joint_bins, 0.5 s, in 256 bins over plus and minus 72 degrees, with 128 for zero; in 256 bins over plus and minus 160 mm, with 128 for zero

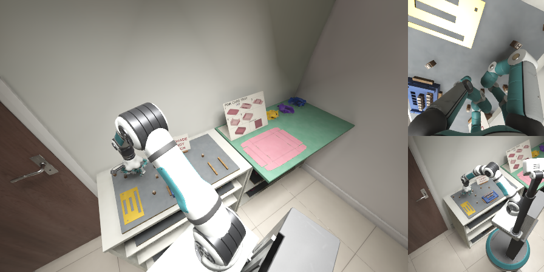R joints -2 41 94 0 45 54, 629 23 93, -2 -1 -100, 62 -78 -1, 33, tips 0 28 100, 25 -8 109, 11 15 147, -16 22 108, -17 -6 147. Torso joints 721. Base. Camera 1 127 854, 51 -53 -67, -72 -69 0

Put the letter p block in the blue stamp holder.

118 159 71 129 153 118 54 128 128 128 128 128 128 128 128 128 128 128 128 128 128 128 128 128 128 128
